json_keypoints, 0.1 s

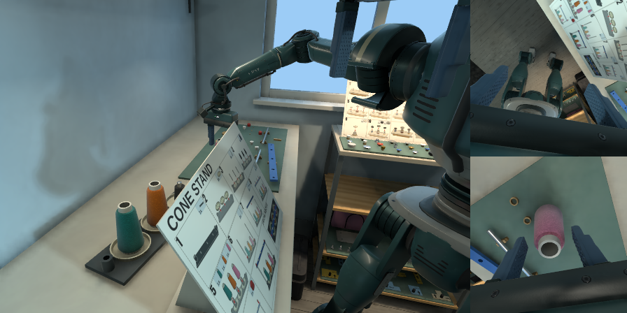R 261 -617 931, -1 -2 -100, 56 -83 1, 64. L 352 -9 1257, 0 0 -100, 0 -100 0, 110. Base. Camera 635 187 1295, -43 -80 -42, -89 46 3
{"right": {"points": [262.5, -615.1, 1050.6, 237.7, -582.3, 930.3, 284.8, -651.7, 930.9]}, "left": {"points": [352.0, -8.7, 1377.2, 352.0, -73.8, 1257.2, 352.0, 56.2, 1257.2]}, "base": [0.0, 0.0, 0.000]}

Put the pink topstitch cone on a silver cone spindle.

{"right": {"points": [262.2, -615.0, 1040.6, 237.7, -582.3, 920.2, 284.8, -651.7, 921.0]}, "base": [0.1, 0.2, 0.000]}
